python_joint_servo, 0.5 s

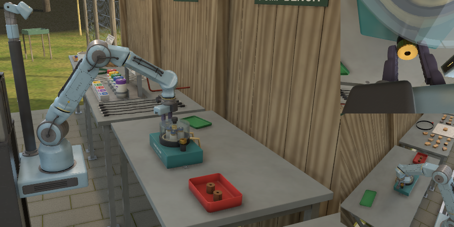R joints 20 29 15 94 -27 68 42, 574 -92 112, 0 0 -100, -89 -45 0, 28. Torso joints 395. Base. Camera 103 -1548 671, 30 90 -32, 95 -32 -1
arm.servo_j([0.353, 0.507, 0.253, 1.638, -0.471, 1.188, 0.729])
arm.gripper.move(0.028)
torso.move(0.395)
base.move(0.000, 0.000, 0.000)

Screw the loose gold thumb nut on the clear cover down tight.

arm.servo_j([0.202, 0.499, -0.006, 1.631, -0.324, 1.187, 1.701])
arm.gripper.move(0.020)
